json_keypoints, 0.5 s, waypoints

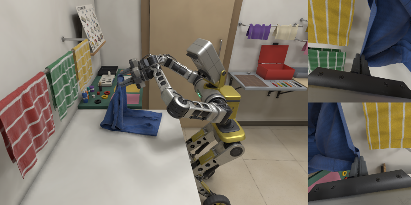R 601 -78 1087, 92 6 -38, 38 3 93, 2. L 587 79 1080, 92 6 -38, -38 -2 -92, 3. Base. Camera 472 1110 1526, -6 -88 -48, -100 5 2
{"right": {"points": [490.4, -85.7, 1132.4, 596.9, -78.6, 1076.6, 605.4, -77.9, 1097.4]}, "left": {"points": [476.3, 71.6, 1125.6, 582.5, 78.5, 1069.0, 591.3, 79.1, 1090.1]}, "base": [0.0, 0.0, 0.000]}

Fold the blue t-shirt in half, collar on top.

{"right": {"points": [438.1, -69.3, 1125.4, 536.5, -68.4, 1056.0, 546.6, -68.3, 1073.2]}, "left": {"points": [437.7, 89.4, 1122.1, 536.2, 90.3, 1052.9, 546.3, 90.4, 1070.2]}, "base": [-0.6, 0.0, 0.000]}
